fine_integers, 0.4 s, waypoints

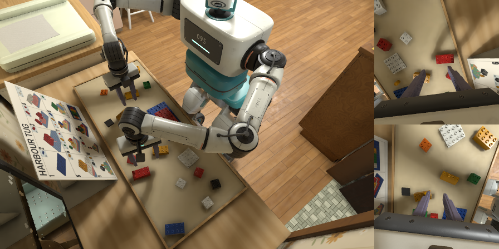R 436 -127 71, 0 0 -100, -100 4 0, 42. L 534 152 69, -1 -1 -100, 96 -29 -1, 73. Base. Camera 638 489 816, -36 -40 -84, -77 64 2
43578,-12651,7088,21737,-22666,4,4153,53418,15216,6930,-25221,-18698,194,7253,0,0,0

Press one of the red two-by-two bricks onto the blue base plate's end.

43642,-4463,6811,21744,-22677,-2,4153,57461,17122,5545,-25700,-18094,-26,7253,-7,-1,2
